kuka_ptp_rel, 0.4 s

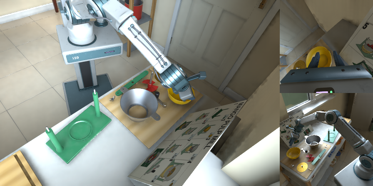R joints -7 56 24 66 27 53 109, 661 363 130, -7 67 -74, 95 -18 -25, 45. Torso joints 480. Base. Camera 1032 -101 724, -57 32 -76, 39 92 9

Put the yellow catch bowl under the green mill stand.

PTP_REL {A1 0.00, A2 0.09, A3 0.11, A4 0.01, A5 0.03, A6 -0.29, A7 -0.22}
GRIP(40.0)
